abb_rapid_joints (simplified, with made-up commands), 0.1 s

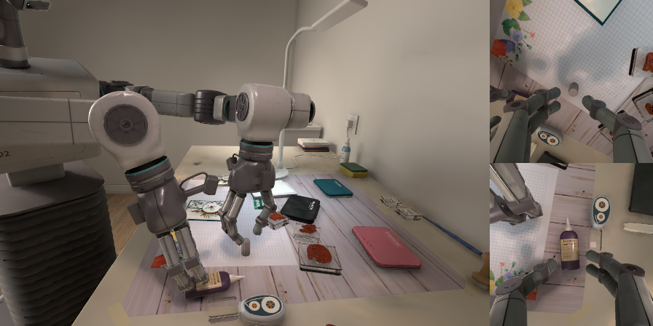R joints 113 6 -94 73 87 -70 100, 758 92 56, 23 22 -95, 84 -54 7, 43, tips 0 -31 145, 12 30 147, -12 30 147. L joints 106 31 -79 53 -93 95 97, 761 218 58, -3 -8 -100, 26 96 -9, 31, tips 0 25 146, 12 -24 147, -12 -24 147. Torso joints 99. Camera 1021 -83 328, -63 71 -31, 74 67 2
T_ROB_R: MoveAbsJ [112.7,6.1,-94.5,72.7,86.5,-69.9,100.1], v10, fine, tool0;
T_ROB_R: g_MoveTo 43.1;
T_ROB_R: Set_thumb [0.0,-30.6,145.4];
T_ROB_R: Set_index [11.5,29.6,146.6];
T_ROB_R: Set_middle [-11.5,29.6,146.6];
T_ROB_L: MoveAbsJ [105.9,30.7,-79.1,53.3,-93.3,94.5,97.1], v10, fine, tool0;
T_ROB_L: g_MoveTo 31.4;
T_ROB_L: Set_thumb [0.0,24.8,145.6];
T_ROB_L: Set_index [11.5,-23.9,146.8];
T_ROB_L: Set_middle [-11.5,-23.6,147.0];
Set_torso [99.4];

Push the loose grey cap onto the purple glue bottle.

T_ROB_R: MoveAbsJ [112.6,5.8,-94.5,72.3,86.4,-69.8,100.2], v30, fine, tool0;
T_ROB_R: g_MoveTo 43.8;
T_ROB_R: Set_thumb [0.0,-30.6,145.5];
T_ROB_R: Set_index [11.5,30.0,146.7];
T_ROB_R: Set_middle [-11.5,30.0,146.7];
T_ROB_L: MoveAbsJ [105.9,30.7,-79.0,53.4,-93.3,94.6,97.1], v10, fine, tool0;
T_ROB_L: Set_thumb [0.0,24.9,145.6];
T_ROB_L: Set_index [11.5,-23.7,146.7];
T_ROB_L: Set_middle [-11.5,-23.7,147.0];
